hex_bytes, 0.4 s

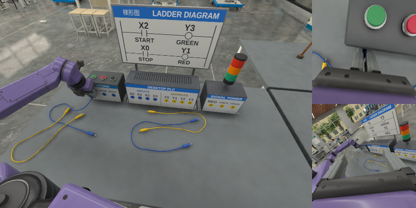R 354 184 105, -71 7 70, 67 34 66, 94. L -316 487 496, 5 93 36, 99 0 -15, 11. Base. Head 20 48. Camera 1353, 0 75 66, 100 0 0

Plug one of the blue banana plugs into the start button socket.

7FF80180680080080000080A7F77DC8067FF7F6B4E7FB800802800800
